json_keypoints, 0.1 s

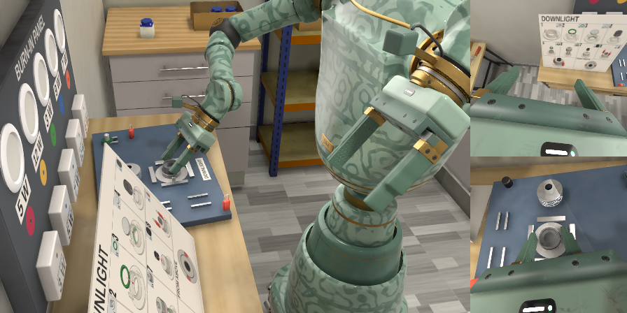R 514 -104 53, 67 12 -73, 18 -98 0, 47. L 389 454 402, 67 7 -74, -17 -95 -25, 110. Base. Camera 658 810 722, -26 -77 -58, -95 30 3
{"right": {"points": [433.7, -118.0, 140.7, 508.3, -70.8, 52.7, 520.2, -136.6, 53.0]}, "left": {"points": [309.0, 444.9, 490.5, 378.2, 391.8, 385.5, 400.2, 515.8, 417.8]}, "base": [0.0, 0.0, 0.000]}

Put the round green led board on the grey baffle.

{"right": {"points": [434.5, -118.6, 150.1, 508.5, -68.1, 62.2, 521.7, -140.8, 62.6]}, "left": {"points": [309.0, 444.7, 490.5, 378.2, 391.7, 385.5, 400.2, 515.6, 417.9]}, "base": [0.0, -0.1, 0.000]}
